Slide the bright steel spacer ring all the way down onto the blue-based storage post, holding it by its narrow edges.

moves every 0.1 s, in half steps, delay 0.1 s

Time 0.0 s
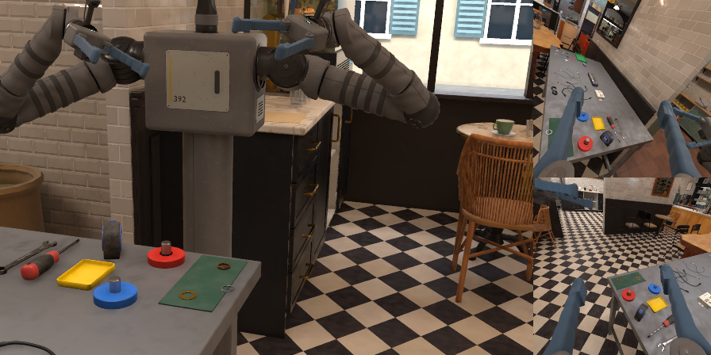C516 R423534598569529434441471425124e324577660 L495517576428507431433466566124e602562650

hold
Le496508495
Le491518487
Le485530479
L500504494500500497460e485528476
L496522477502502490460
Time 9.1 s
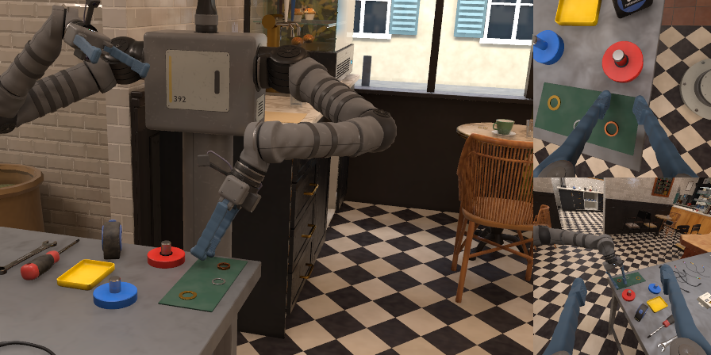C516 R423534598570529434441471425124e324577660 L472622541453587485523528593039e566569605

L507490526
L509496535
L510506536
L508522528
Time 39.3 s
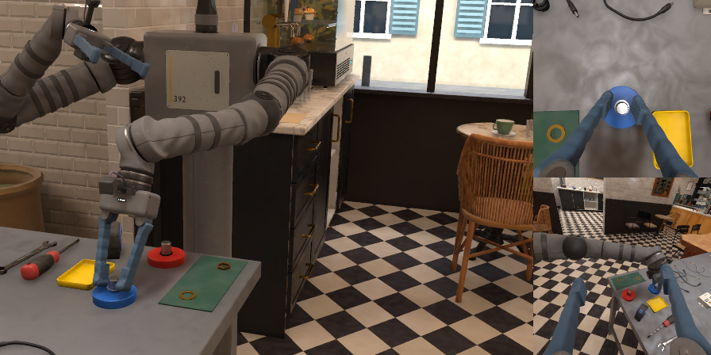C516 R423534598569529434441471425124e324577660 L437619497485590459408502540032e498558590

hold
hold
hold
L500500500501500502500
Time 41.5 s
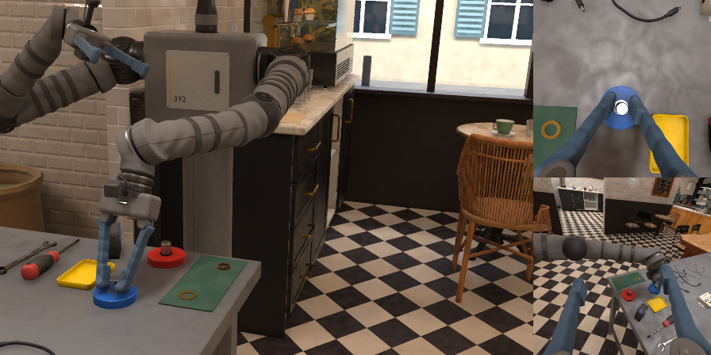C516 R422534598569529434441471425124e324577660 L437620497485590459406500534022e498559590

L509408526
L518404545
L524414564
L526436570
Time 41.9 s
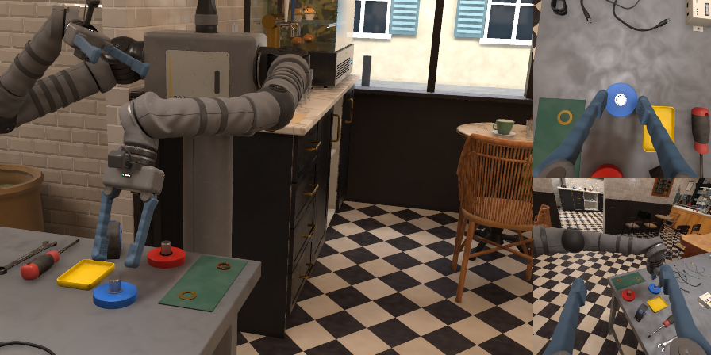C516 R423534598570529434441471425124e324577660 L439607501485590458406500534050e506554588

L525458566
L518478545
L509490526
hold
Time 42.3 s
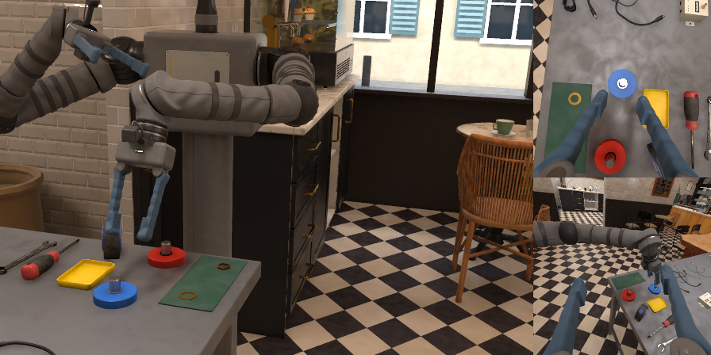C516 R423534598570529434441471425124e324577660 L442600510485590458406500534050e519551587

hold
hold
L501500502
hold
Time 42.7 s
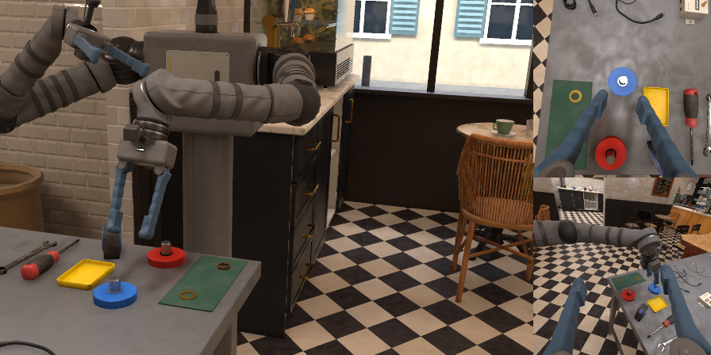C516 R423534598569529434441471425124e324577660 L442600511485590459406500534050e520551587

hold
hold
hold
hold
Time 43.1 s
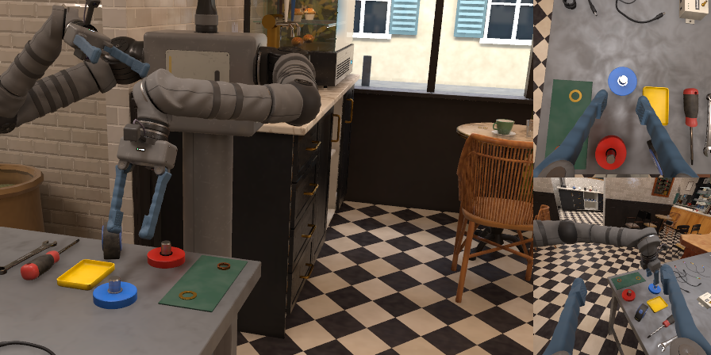C516 R423534598569529434441471425124e324577660 L442600511485590459406500534050e520551587

hold
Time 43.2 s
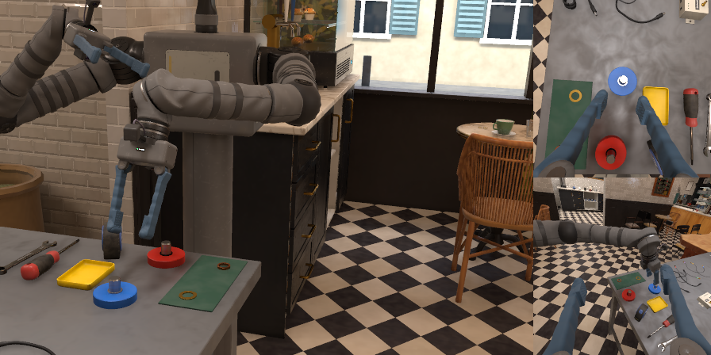C516 R423534598569529434441471425124e324577660 L442600511485590459406500534050e520551587

hold
hold
hold
hold
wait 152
done
